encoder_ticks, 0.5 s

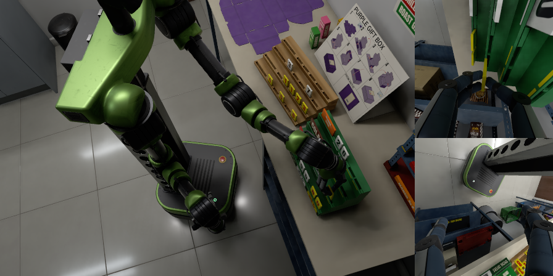R joints 42 -12 135 4 -110 -162, 279 -347 924, -17 46 -87, -52 71 48, 126, tips 0 -75 146, 12 74 147, -12 74 147. L joints -38 51 56 -27 -74 -108, 691 -225 1023, 13 -33 -94, 90 44 -3, 1, tips 0 9 145, 12 -9 146, -12 -9 146. Torso joints 634. Base. Camera 497 -622 2210, -22 41 -89, 97 19 -15
2525,1908,3582,2090,798,206,126,0,-75,146,12,74,147,-12,74,147,1616,2630,2687,1737,1206,814,1,0,9,145,12,-9,146,-12,-9,146,634,0,0,2048

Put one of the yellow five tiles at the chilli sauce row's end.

2525,1908,3582,2090,798,206,126,0,-75,146,12,74,147,-12,74,147,1617,2649,2629,1731,1244,836,0,0,-3,139,12,2,142,-12,2,142,634,0,0,2048
